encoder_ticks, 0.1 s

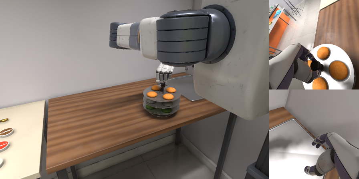R joints 101 39 -122 90 -109 90 -46, 589 -327 155, 0 0 -100, 17 -99 0, 66, tips 15 6 124, 24 87 126, 6 87 125, -10 40 66, -21 39 59. L joints 86 3 -100 85 102 -113 -156, 432 11 154, 0 -1 -100, 51 -86 1, 15, tips 16 -26 124, 15 -67 125, 7 -45 62, -10 -43 56, -22 -41 50. Torso joints 736. Base. Camera -208 463 484, 83 -38 -42, -43 -90 -3
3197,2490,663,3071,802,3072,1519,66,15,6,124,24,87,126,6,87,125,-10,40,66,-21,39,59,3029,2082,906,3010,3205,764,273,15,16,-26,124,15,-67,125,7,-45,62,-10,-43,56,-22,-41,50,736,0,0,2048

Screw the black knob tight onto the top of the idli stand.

3196,2490,663,3069,803,3071,1517,66,15,6,124,24,87,126,6,88,125,-10,40,66,-21,39,59,3027,2079,904,3005,3203,765,271,0,17,-55,114,20,-37,113,7,-45,62,-10,-43,56,-21,-41,51,736,0,0,2048
